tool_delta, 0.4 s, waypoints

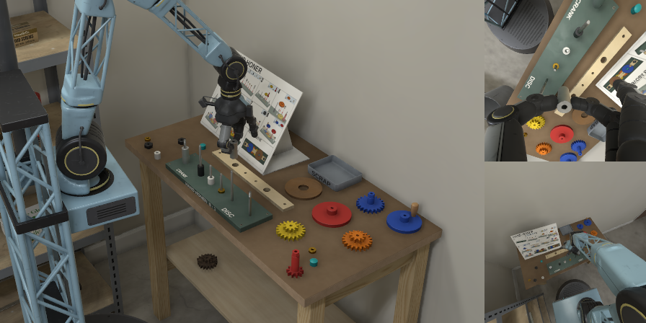R -32 1140 1920, 3 100 6, 39 -6 92, 18, tips 0 -24 157, 30 95 176, 0 18 160, -30 94 176. Base. Camera 1321, 0 53 85, 100 0 0

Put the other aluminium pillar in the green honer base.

R410403482501497537485t500506497i500500500m500490495r500500500 B500500500
